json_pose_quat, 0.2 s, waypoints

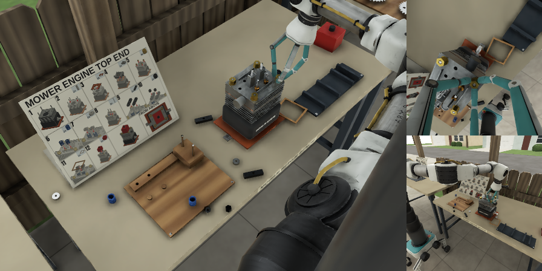R 390 -722 201, 15 19 -97, -99 10 -13, 18, tips 0 -15 199, 14 8 198, -13 8 199. Base. Camera 8 103 1024, 40 -48 -79, -77 -64 0
{"arm": {"position": [0.390, -0.722, 0.201], "rotation": [0.121, -0.672, 0.731, 0.022], "gripper": 0.018, "thumb": [0.000, -0.015, 0.199], "index": [0.014, 0.008, 0.198], "middle": [-0.013, 0.008, 0.199]}, "base": [0.000, 0.000, 0.000]}

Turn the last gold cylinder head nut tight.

{"arm": {"position": [0.391, -0.723, 0.200], "rotation": [0.122, -0.667, 0.735, 0.022], "gripper": 0.022, "thumb": [0.000, -0.018, 0.199], "index": [0.015, 0.009, 0.198], "middle": [-0.016, 0.010, 0.199]}}
